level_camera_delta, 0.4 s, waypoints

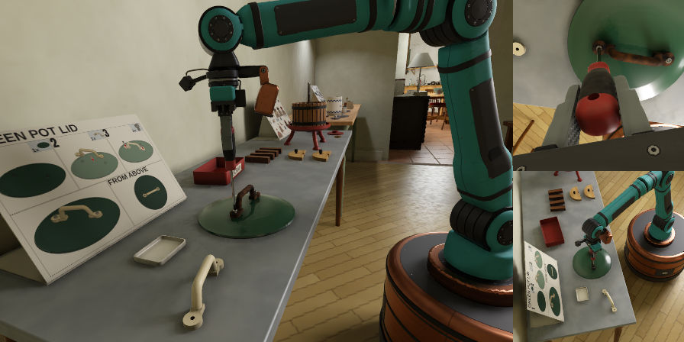R -69 112 612, 0 100 0, -2 0 100, 31. Camera 319, -1 28 96, 100 5 0

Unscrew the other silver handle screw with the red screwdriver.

R500493502500579500490
